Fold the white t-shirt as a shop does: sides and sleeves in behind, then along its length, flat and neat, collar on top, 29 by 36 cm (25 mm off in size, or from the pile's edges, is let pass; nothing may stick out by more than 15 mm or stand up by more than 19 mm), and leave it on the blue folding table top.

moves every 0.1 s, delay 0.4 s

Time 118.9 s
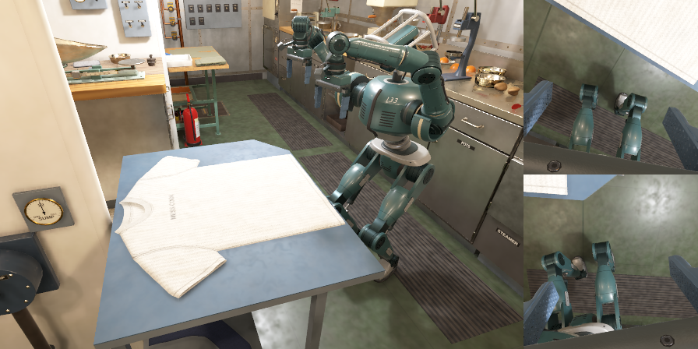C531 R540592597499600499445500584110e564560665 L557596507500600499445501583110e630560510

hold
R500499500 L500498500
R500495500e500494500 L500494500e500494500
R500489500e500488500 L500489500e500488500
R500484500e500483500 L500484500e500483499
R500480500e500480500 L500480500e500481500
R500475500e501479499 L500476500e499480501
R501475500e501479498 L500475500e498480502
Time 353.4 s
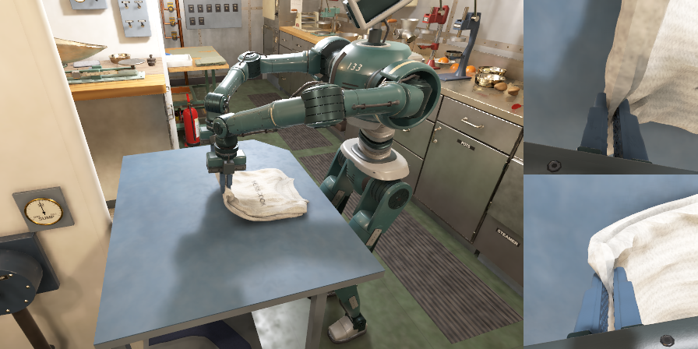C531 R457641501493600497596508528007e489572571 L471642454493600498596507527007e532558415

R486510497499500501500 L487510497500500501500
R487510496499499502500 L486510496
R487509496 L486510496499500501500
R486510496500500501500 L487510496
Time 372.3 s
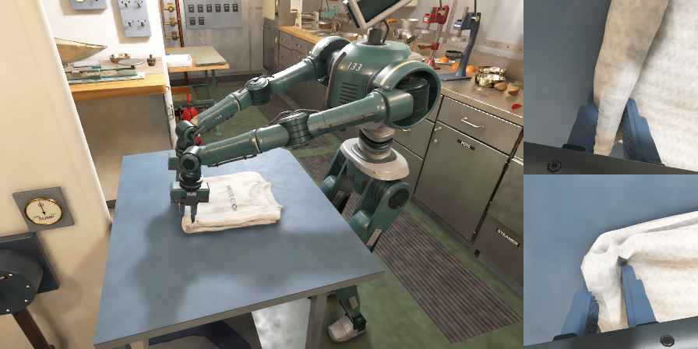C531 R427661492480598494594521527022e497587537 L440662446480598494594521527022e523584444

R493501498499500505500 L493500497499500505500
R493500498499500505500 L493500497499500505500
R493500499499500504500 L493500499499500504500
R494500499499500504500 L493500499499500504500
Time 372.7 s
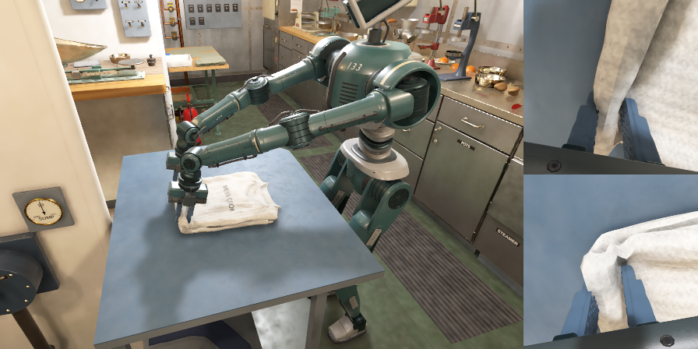C531 R424661491472596492592529526022e496587539 L437662445473596491592529526022e523584443

R495500498499500503500 L495500499499500504500
R496500499499500502500
L499500499
hold
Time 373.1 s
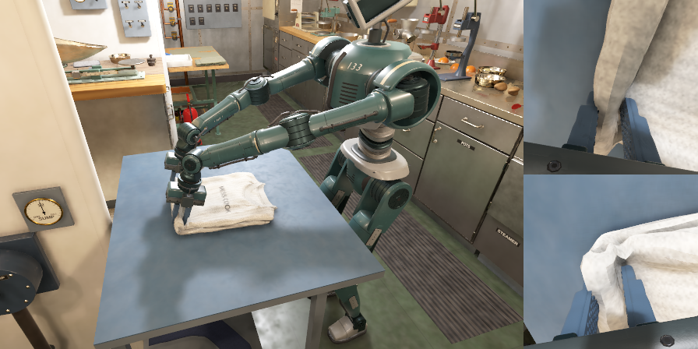C531 R421661491466594490590535526022e496587540 L434662444466594490590535526022e523584442

hold
hold
hold
R498499500500500502510 L497498500499500502510
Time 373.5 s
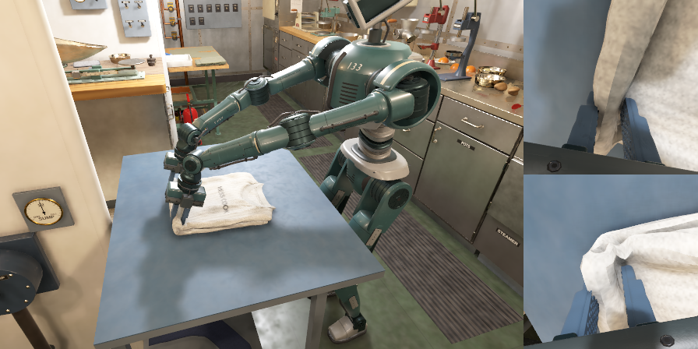C531 R420660490464593490589537526022e496587540 L434662443465593490589537526022e523584442

R497497499499500504522 L495497500499500504522
R495496499499500504500 L495496499499500504500
R495496499499500504519 L495496498499500505522
R495496498498500505500 L495496498498500505500
R495496499498500505515 L495496499499500505516
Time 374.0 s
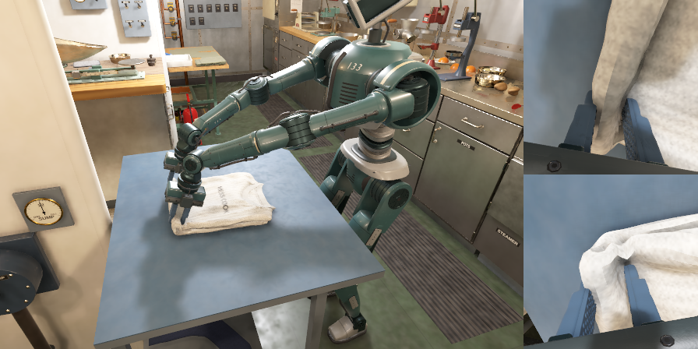C531 R419660490462592489588540525037e495587542 L433661443462592489588540525034e523583441

R495496499499500505500 L494495499499500505500
R495496499499500505512 L495495498499500505511
R496496498499500504500 L496496499499500504500
R497497499499500503500 L497497499499500503500
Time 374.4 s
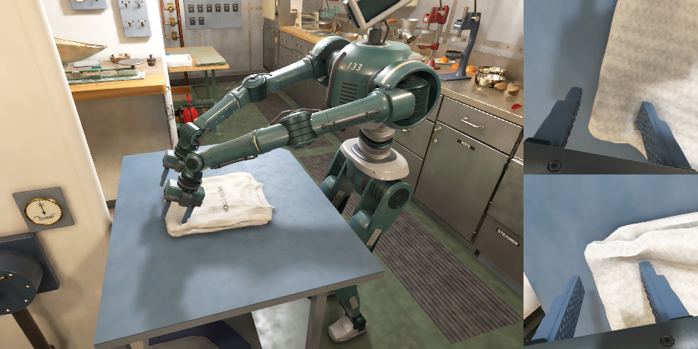C531 R417658489455589487585547524064e494586545 L430659443455588487585547524065e523581438

R498498500
R499499500
hold
hold
